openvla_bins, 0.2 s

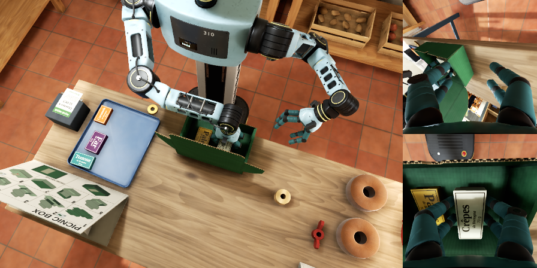R 96 23 1097, 3 33 94, 94 31 -14, 45, tips 18 -30 131, 19 31 131, -19 31 131, -19 -30 131. L 307 -12 1049, -63 39 67, 70 65 28, 67, tips 19 42 131, 19 -42 131, -19 -42 131, -19 42 131. Base. Camera 1960, -3 -34 -94

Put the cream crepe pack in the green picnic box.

128 130 133 128 128 128 69 128 128 128 128 128 128 128 128 128 128 128 128 128 128 128 128 128 128 155 128 128 128 128 128 128 128 128 128 128 128 128 128 128 128
